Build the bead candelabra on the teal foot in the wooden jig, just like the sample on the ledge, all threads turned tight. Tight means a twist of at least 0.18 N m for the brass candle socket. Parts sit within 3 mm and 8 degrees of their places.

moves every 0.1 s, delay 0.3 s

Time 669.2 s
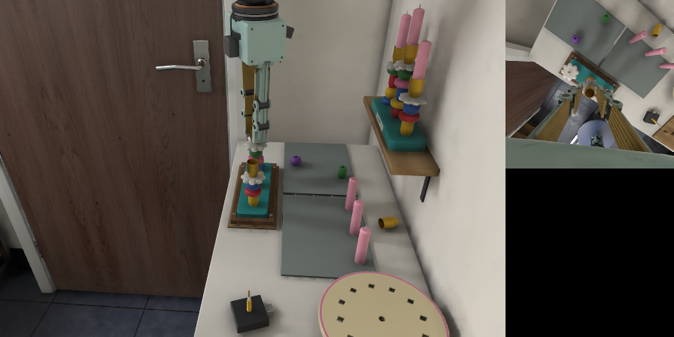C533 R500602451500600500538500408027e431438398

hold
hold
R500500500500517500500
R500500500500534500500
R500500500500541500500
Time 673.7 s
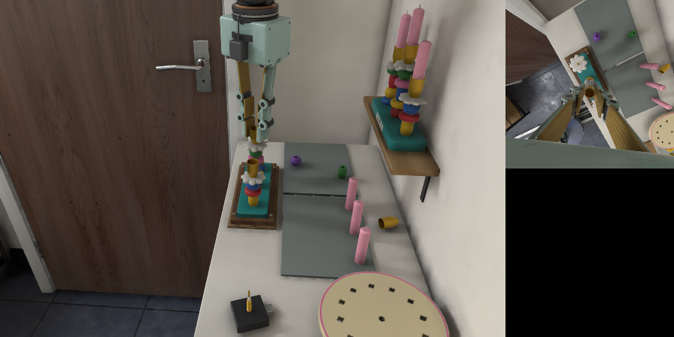C533 R500603451500600500576500435036e431438399

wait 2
R500500500500483500500
R500500500500466500500
R500500500500459500500
R500500500500459500500
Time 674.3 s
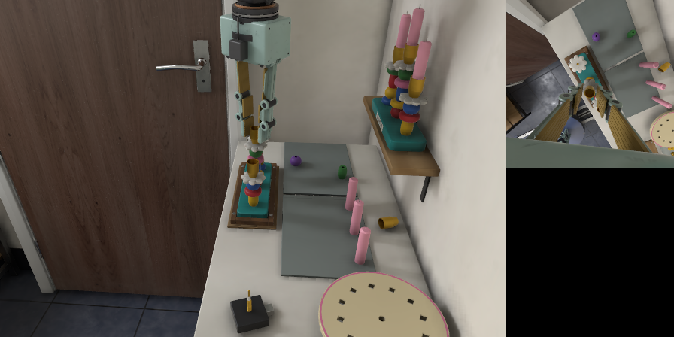C533 R500602451500600500582500443036e431438399

R500500500500459500500
R500500500500459500500
R500500500500459500500
R500500500500459500500
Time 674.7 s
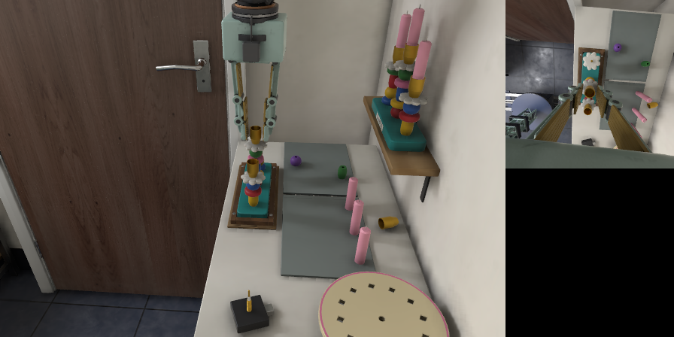C533 R500602451500600500600500501036e431438399

R500500500500459500500
R500500500500460500500
R500500500500460500500
R500500500500459500500
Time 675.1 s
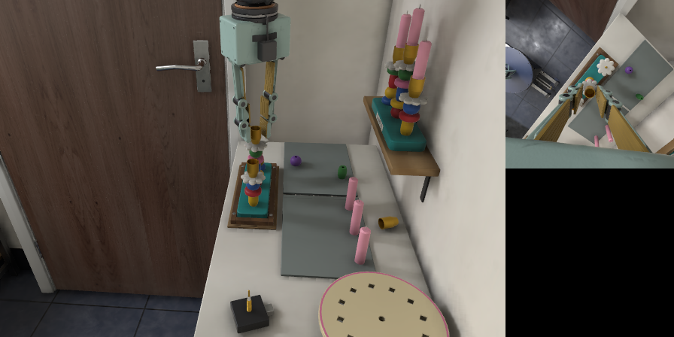C533 R500602451500600500581500559036e431438399

R500500500500459500500
R500500500500459500500
R500500500500459500500
R500500500500459500500
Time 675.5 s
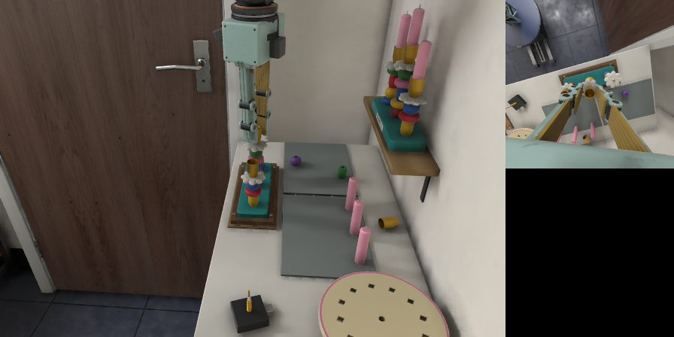C533 R500603451500600500525500597036e431438399

R500500500500459500500
R500500500500460500500
R500500500500460500500
R500500500500459500500
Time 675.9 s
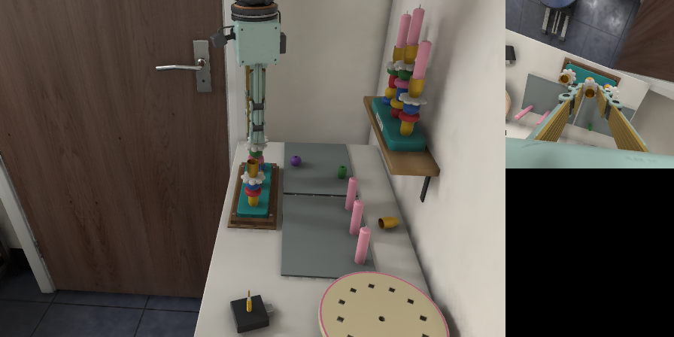C533 R500603451500600500471500596036e431438398

R500500500500459500500
R500500500500459500500
R500500500500459500500
R500500500500459500500
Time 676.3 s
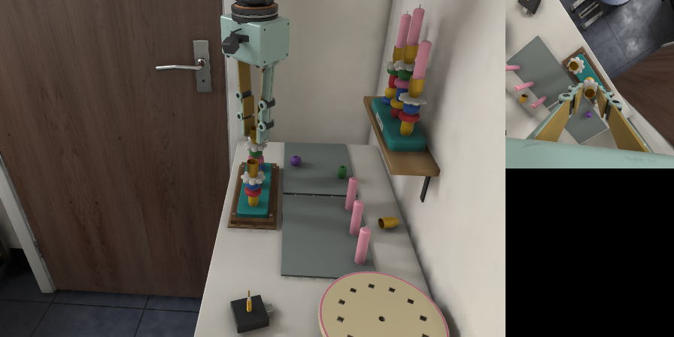C533 R500603451500600500421500562036e431438398

R500500500500460500500
R500500500500460500500
R500500500500459500500
R500500500500459499500
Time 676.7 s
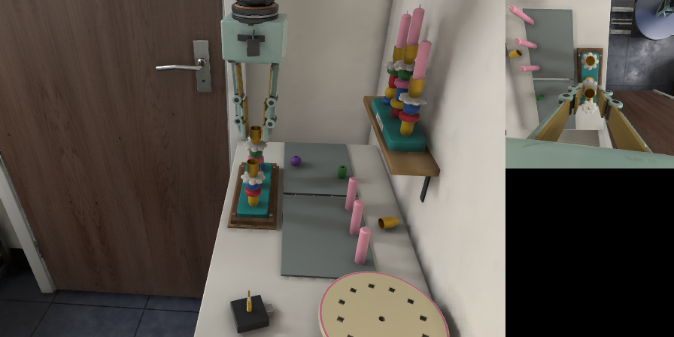C533 R500602451500600500400500498036e431438398

R500500500500459499500
R500500500500459500500
R500500500500460500500
R500500500500460500500
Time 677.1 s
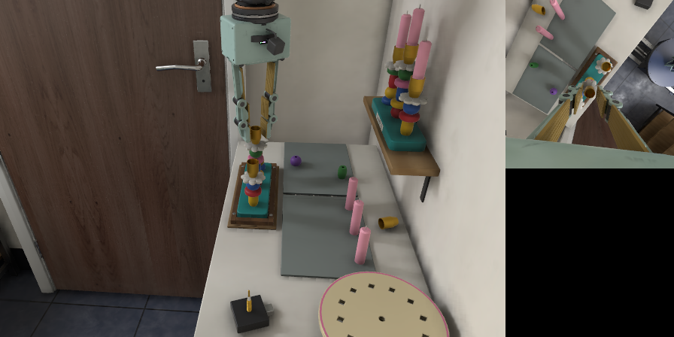C533 R500602451500600500416500446036e431438398

R500500500500459500500
R500500500500459500500
R500500500500459500500
R500500500500459500500
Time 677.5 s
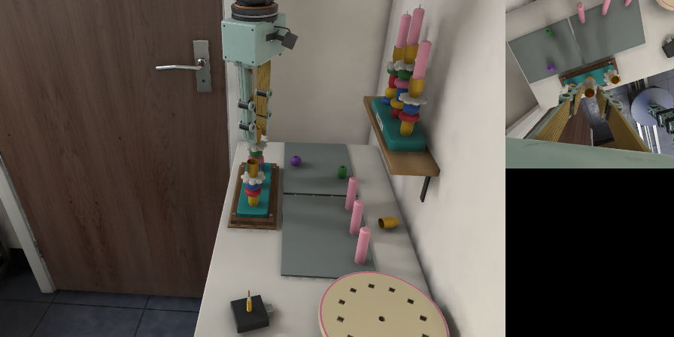C533 R500603451500600500469500405036e431438398

R500500500500459500500
R500500500500465500464
R500500500500479500500
R500500500500497500500
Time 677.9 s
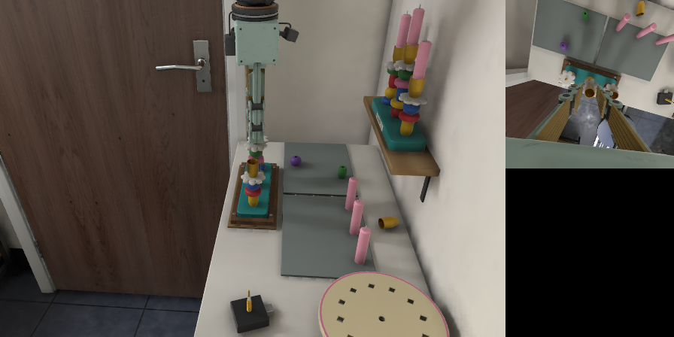C533 R500603451500600500523500403036e431438398

R500500500500519500500
R500500500500535500500
R500500500500541500500
R500500500500541500500
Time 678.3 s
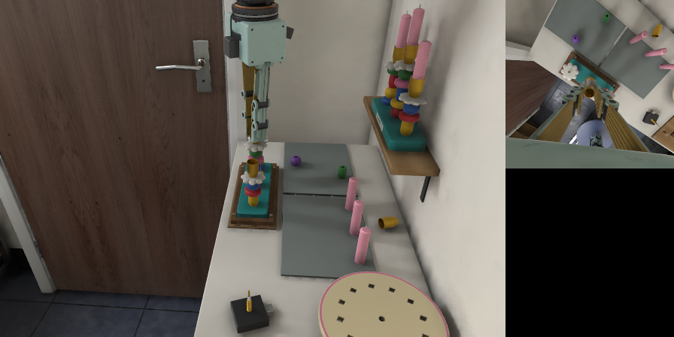C533 R500602451500600500529500404025e431438398

R500500500500541500500
R500500500500541500500
R500500500500541500500
R500500500500540500500
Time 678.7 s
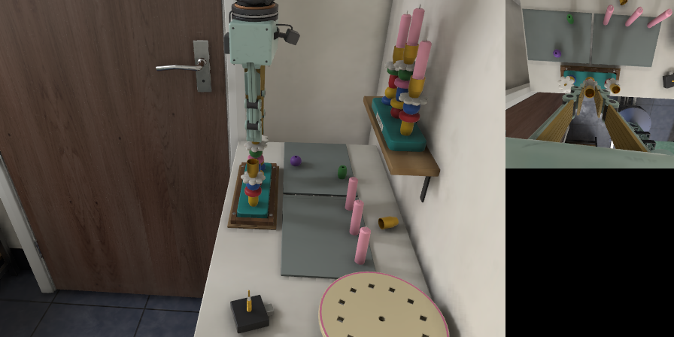C533 R500603451500600500469500405025e431438398

R500500500500540500500
R500500500500541500500
R500500500500541500500
R500500500500541500500
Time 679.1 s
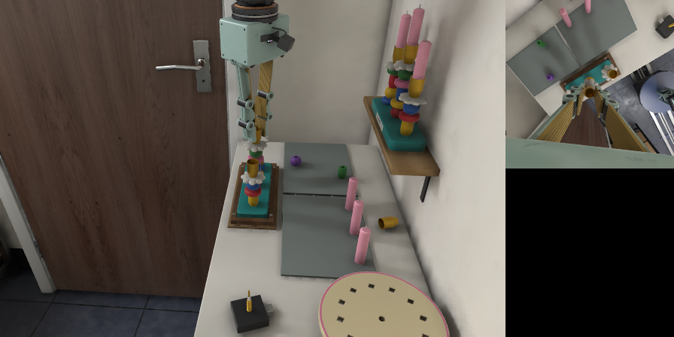C533 R500603451500600500420500440025e431438398

R500500500500541500500
R500500500500540500500
R500500499500541500500
R500500499500541500500
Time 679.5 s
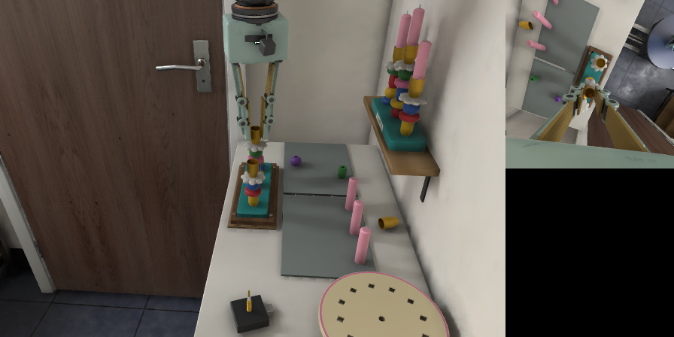C533 R500603451500600500400500498025e431438399

R500500500500541500500
R500500500500540500500
R500500500500541500500
R500500500500541500500
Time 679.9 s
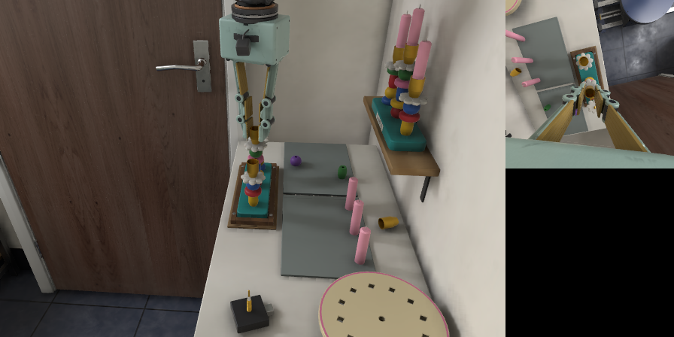C533 R500603451500600500422500562025e431438399

R500500500500541500500
R500500500500540500500
R500500500500540500500
R499500500500541500500
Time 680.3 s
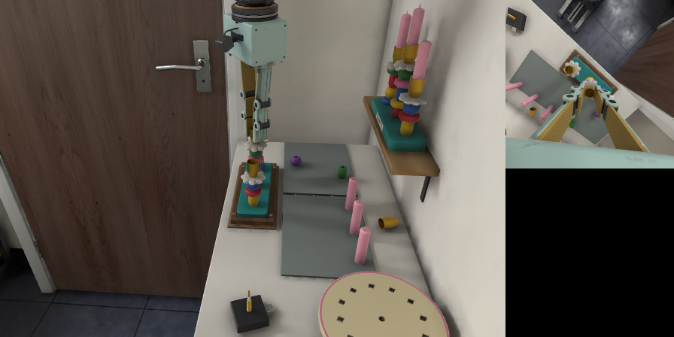C533 R500603451500600500465500594025e431438399

R499500500500541500500
R500500500500541500500
R500500500500541501500
R500500500501541500500
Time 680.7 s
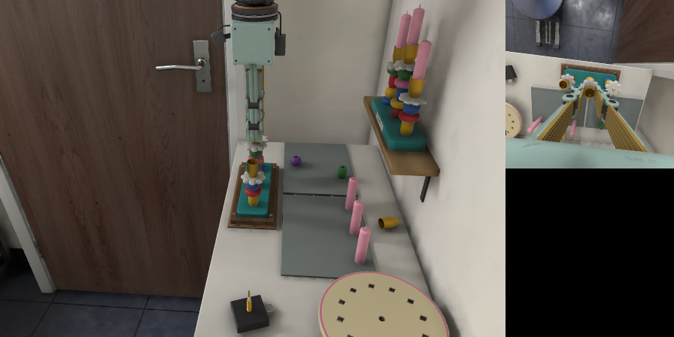C533 R500603451500600500525500597025e431438399

R499500500500541500500
R500500500500540500500
R500500500500540500500
R500500500500541500500
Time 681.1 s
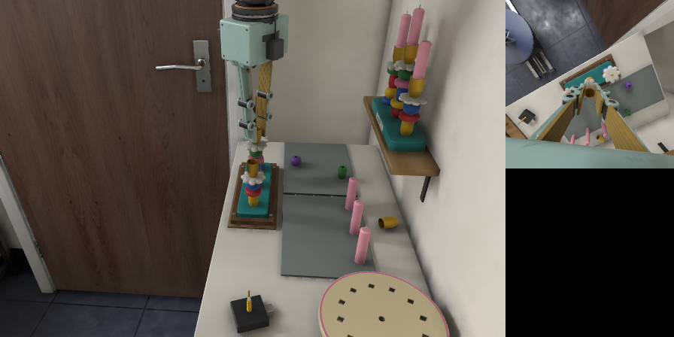C533 R500603451500600500576500565025e431438399

R500500500500541500500
R500500500501541500500
R500500500500541500500
R500500500500541500500
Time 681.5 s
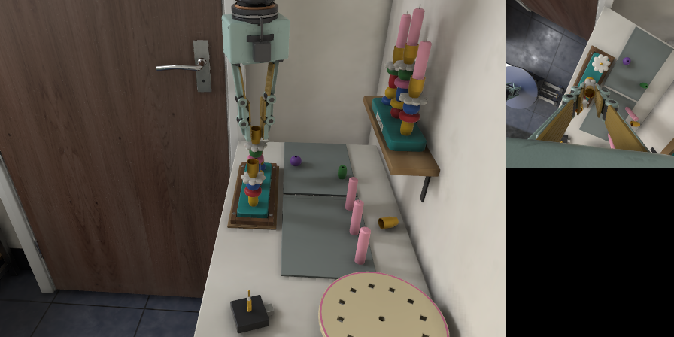C533 R500603451500600500600500509025e431438399

R500500501500540500500
R500500500500533500511
R500500500500519500500
hold
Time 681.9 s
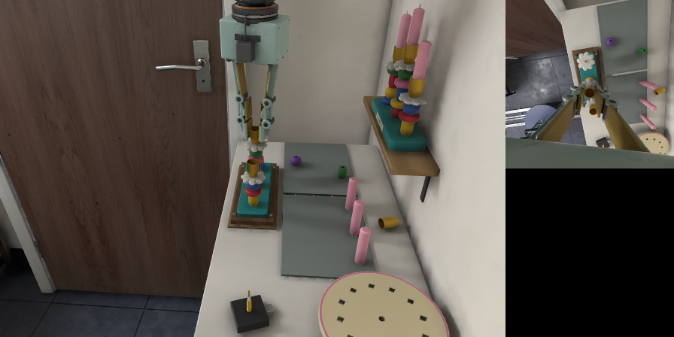C533 R500603451500600500583500445025e431438399

hold
hold
hold
hold
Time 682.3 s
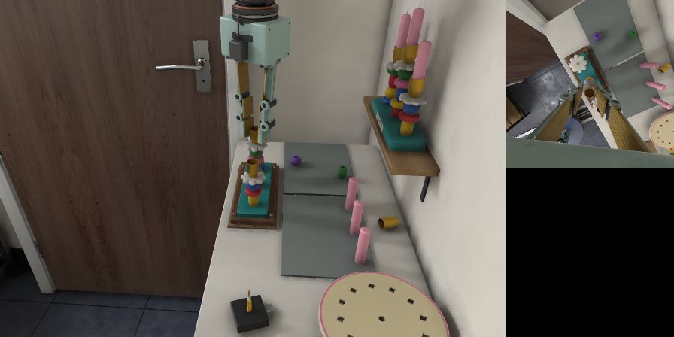C533 R500603451500600500577500436036e431438399

R500500500500483500500
R500500500500466500500
R500500500500460500500
R500500500500459500500
R500500500500459500500
R500500500500459500500
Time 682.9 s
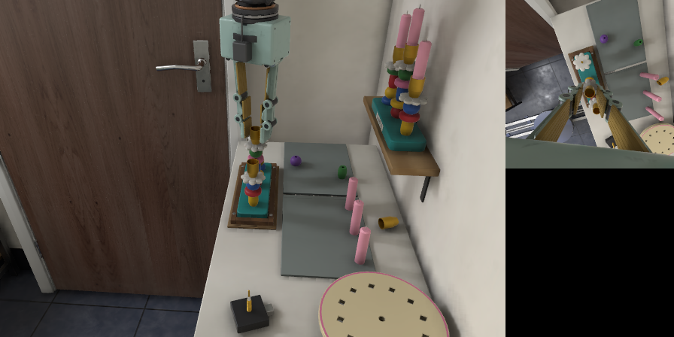C533 R500603451500600500593500464036e431438399

R500500500500459500500
R500500500500460500500
R500500500500460500500
R500500500500460500500
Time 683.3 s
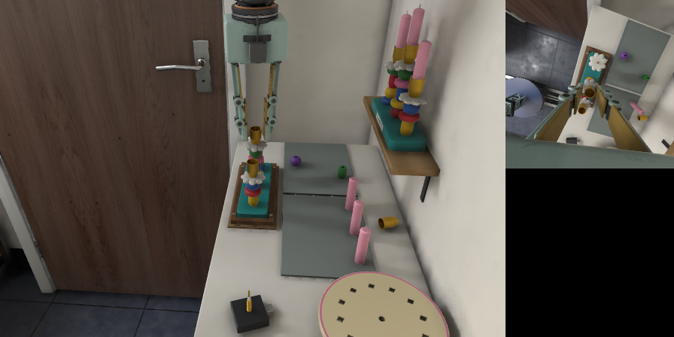C533 R500603451500600500597500525036e431438399

R500500500500459500500
R500500500500459500500
R500500500500460500500
R500500500500460500500
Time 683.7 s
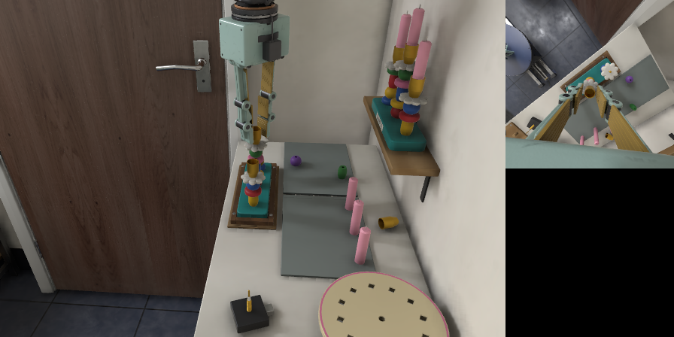C533 R500603451500600500559500581036e431438399

R500500500500459500500
R500500500500459500500
R500500500500460500500
R500500500500459500500
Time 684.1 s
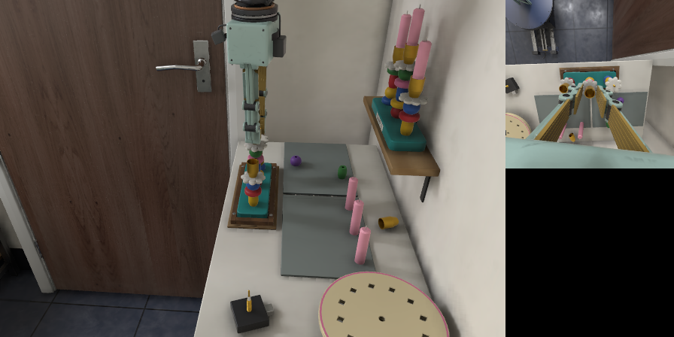C533 R500603451500600500509500600036e431438399

R500500500500459500500
R500500500500460500500
R500500500500460500500
R500500500500459500500
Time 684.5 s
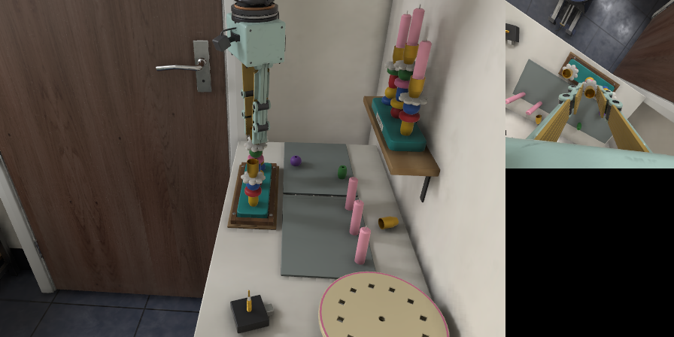C533 R500603451500600500450500587036e431438398

R500500500500459500500
R500500500500459500500
R500500500500459500500
R500500500500460500500
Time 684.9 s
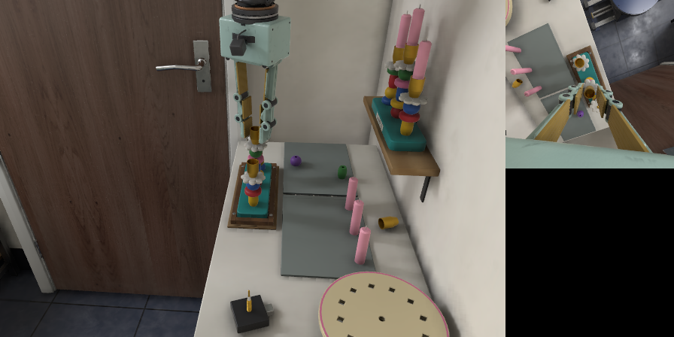C533 R500603451500600500406500535036e431438398

R500500500500460499500
R500500500500459499500
R500500500500459500500
R500500500500460500500
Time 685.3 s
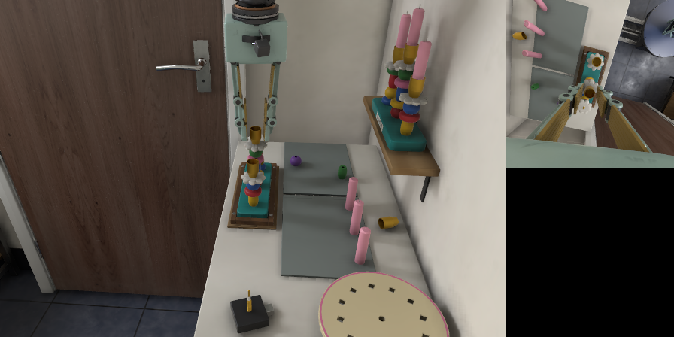C533 R500603451500600500402500482036e431438398

R500500500500460500500
R500499500500459500500
R500500500500459500500
R500500500500460500500
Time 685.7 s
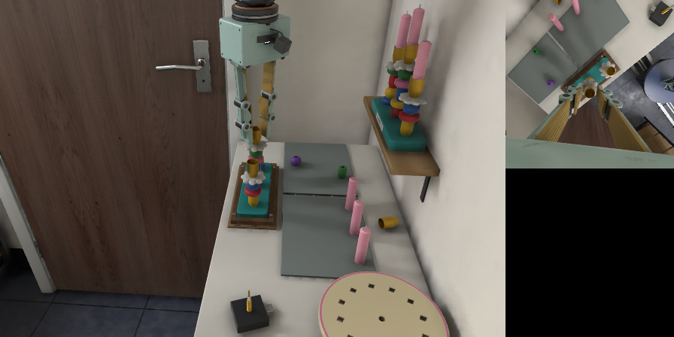C533 R500603451500600500435500424036e431438398

R500500500500460500500
R500500500500459500500
R500500500500459500500
R500500500500464500464
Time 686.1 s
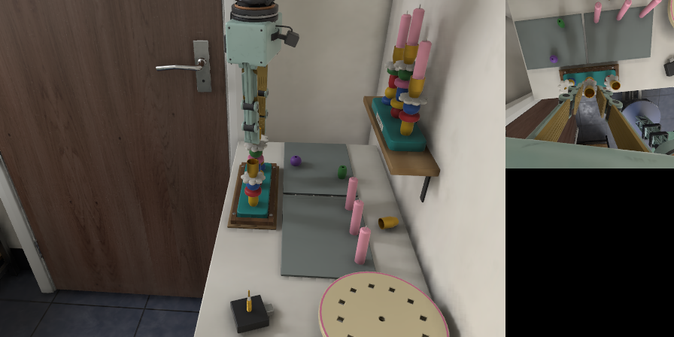C533 R500603451500600500483500401036e431438398

R500500500500479500500
R500500500500497500500
R500500500500519500500
R500500500500535500500
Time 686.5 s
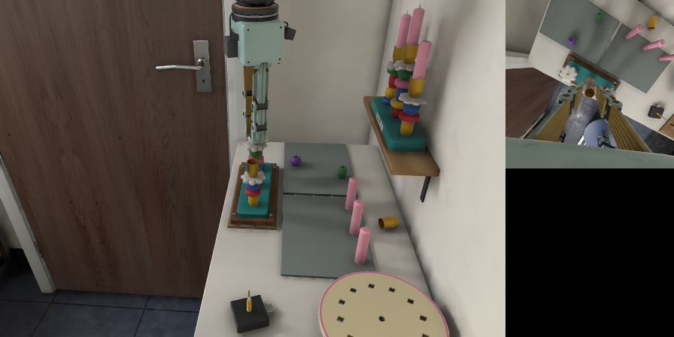C533 R500603451500600500540500408026e431438399

R500500500500541500500
R500500500500541500500
R500500500500540500500
R500500500500541500500
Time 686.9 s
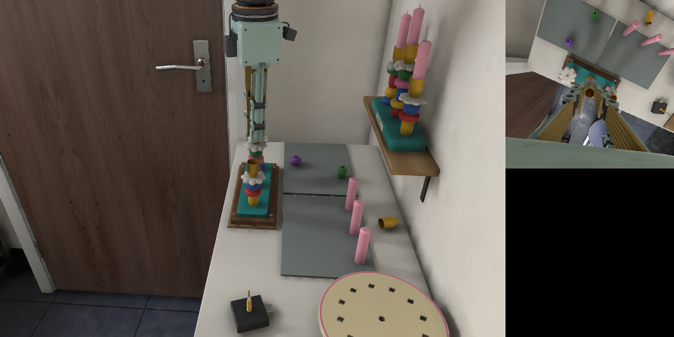C533 R500603451500600500506500400025e431438399

R500500500500541500500
R500500500500541500500
R500500500500541500500
R500500500500541500500
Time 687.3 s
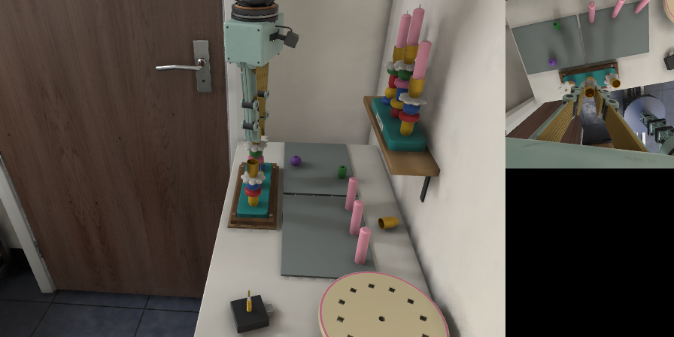C533 R500603451500600500447500415025e431438399

R500500500500541500500
R500500500500540500500
R500500500500540500500
R500500500500541500500
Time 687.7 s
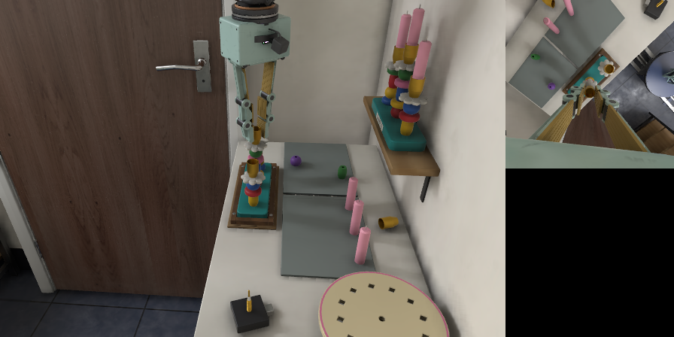C533 R500603451500600500408500461025e431438399

R500500500500541500500
R500500500500541500500
R500500500500541500500
R500500500500541500500
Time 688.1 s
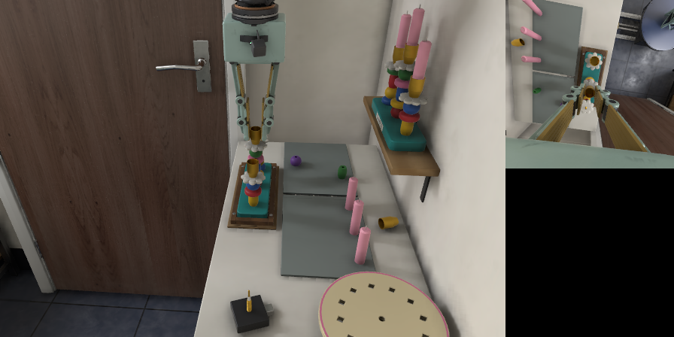C533 R500603451500600500402500521025e431438399

R500500500500540500500
R500500500500540500500
R499500500500541500500
R499500500500541500500
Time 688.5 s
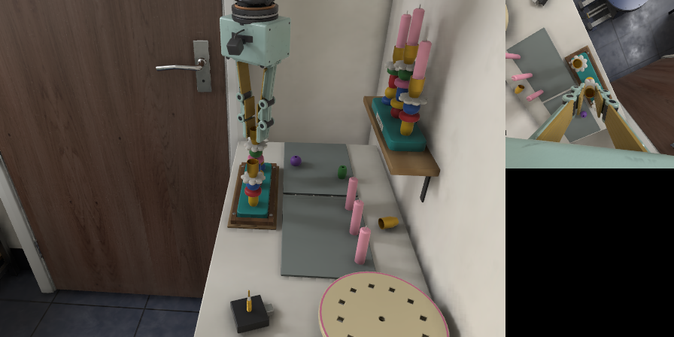C533 R500603451500600500438500579025e431438399

R500500500500541500500
R500500500500541501500
R500500500500541501500
R499500500500540500500
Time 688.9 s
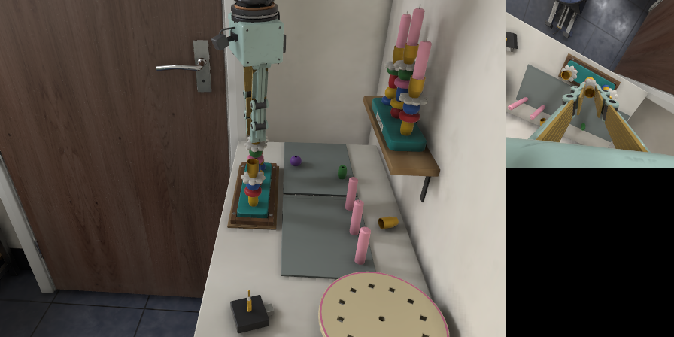C533 R500603451501600500487500599025e431438399

R499500500500540500500
R500500500500541500500
R500500500500541500500
R500500500500541500500
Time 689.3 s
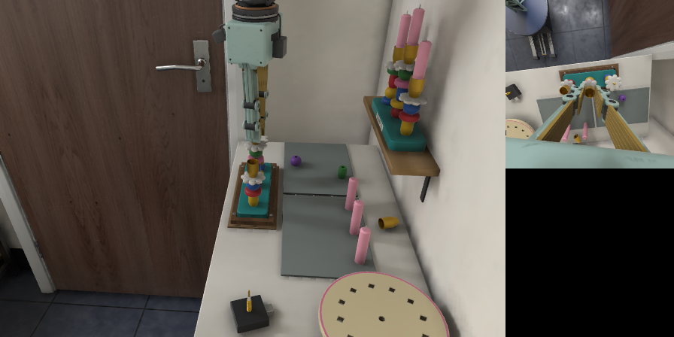C533 R500603451500600500547500588025e431438399

R500500500500540500500
R500500500500540500500
R500500501500541500500
R500500501500541500500
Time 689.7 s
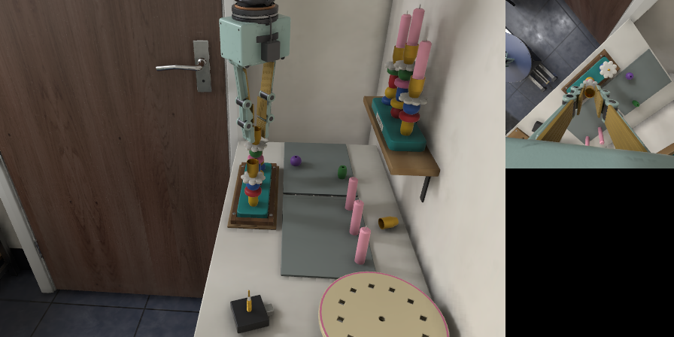C533 R500603451500600500589500545025e431438399

R500500501500541500500
R500500500500541500500
R500500500500541500500
R500500500500533500511
